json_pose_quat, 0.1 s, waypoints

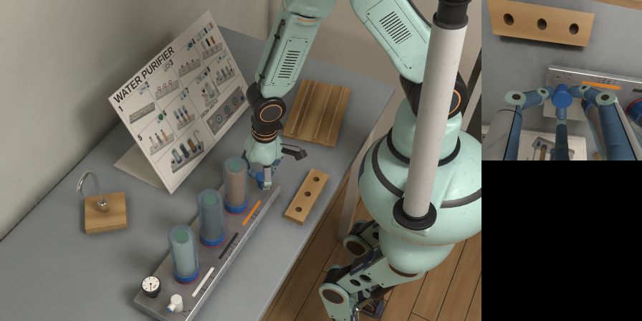R 283 199 77, 0 0 -100, 36 93 0, 27, tips 0 -21 145, 19 11 145, -19 11 146. Base. Camera -135 1033 1189, 33 -57 -75, -87 -50 0
{"arm": {"position": [0.283, 0.199, 0.077], "rotation": [0.001, 0.185, 0.983, -0.001], "gripper": 0.027, "thumb": [0.000, -0.021, 0.145], "index": [0.019, 0.011, 0.145], "middle": [-0.019, 0.011, 0.146]}, "base": [0.000, 0.000, 0.000]}

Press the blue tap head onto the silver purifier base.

{"arm": {"position": [0.283, 0.199, 0.075], "rotation": [-0.002, 0.185, 0.983, 0.002], "gripper": 0.013, "thumb": [0.000, -0.002, 0.136], "index": [-0.006, -0.002, 0.132], "middle": [0.005, -0.004, 0.131]}}
